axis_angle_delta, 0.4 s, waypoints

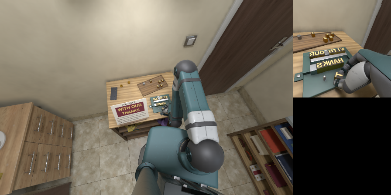R 380 138 28, 14 51 -85, 95 -32 -4, 4, tips 16 34 123, 16 61 125, 7 45 63. Base. Head 14 63. Camera 1 188 950, 44 11 -89, 24 -97 0

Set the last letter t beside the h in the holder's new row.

position: 0.0 0.1 0.2; rotation: -0.73 0.17 0.66 4.5; gripper: 1.1; thumb: 0.0 -0.6 0.0; index: 0.0 0.6 0.0; middle: 0.0 0.0 0.0
base: 0.0 0.0 0.0
head: -0.1 -0.1
